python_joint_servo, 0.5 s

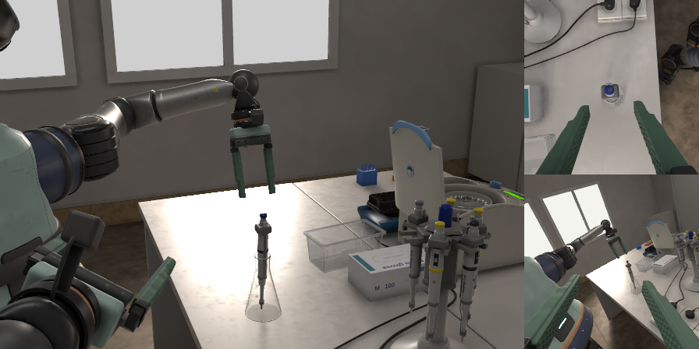R joints 49 35 -20 99 -46 84 -23, 383 -87 466, -30 95 -7, 87 24 -43, 80. L joints 95 123 -81 101 -73 95 -62, 210 562 291, 24 -22 -95, -68 -73 0, 57. Torso joints 384. Camera 760 -538 733, -42 85 -31, 90 43 -1
right.servo_j([0.853, 0.619, -0.349, 1.723, -0.806, 1.467, -0.395])
right.gripper.move(0.080)
left.servo_j([1.661, 2.147, -1.418, 1.769, -1.280, 1.657, -1.080])
left.gripper.move(0.057)
torso.move(0.384)

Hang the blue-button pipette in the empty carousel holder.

left.servo_j([1.656, 2.148, -1.443, 1.781, -1.288, 1.629, -1.077])
